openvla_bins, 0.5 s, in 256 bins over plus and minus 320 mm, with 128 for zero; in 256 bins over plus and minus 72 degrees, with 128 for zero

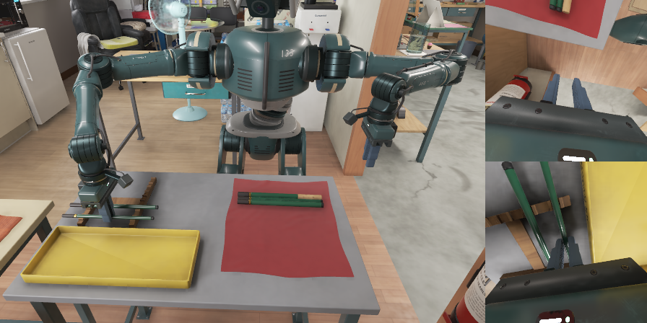R -360 144 816, 0 83 55, -4 55 -83, 11. L 355 -6 855, 0 83 55, 7 -55 83, 26. Base. Camera 595, 0 -84 -55

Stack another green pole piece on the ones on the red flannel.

132 117 121 128 128 128 14 128 128 128 128 128 128 59 128 128 128
